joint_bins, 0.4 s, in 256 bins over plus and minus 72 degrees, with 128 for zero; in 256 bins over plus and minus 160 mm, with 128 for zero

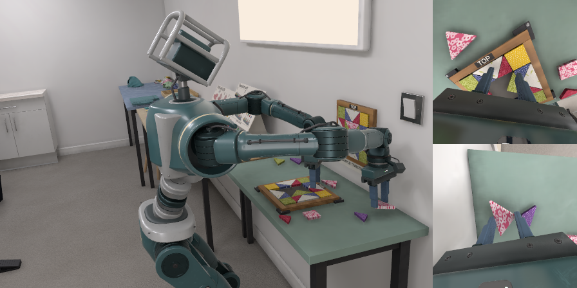R joints 95 37 -108 72 -85 78 -72, 568 -268 48, 2 -6 -100, -96 -29 0, 41. L joints 92 3 -100 77 94 -81 30, 463 -53 54, 0 0 -100, -69 -72 0, 47. Torso joints 376. Base. Camera -208 -1240 628, 25 92 -29, 96 -28 -8

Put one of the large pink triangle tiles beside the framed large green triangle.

134 124 127 148 130 130 158 76 134 152 124 146 130 130 168 120 130 128 128 128
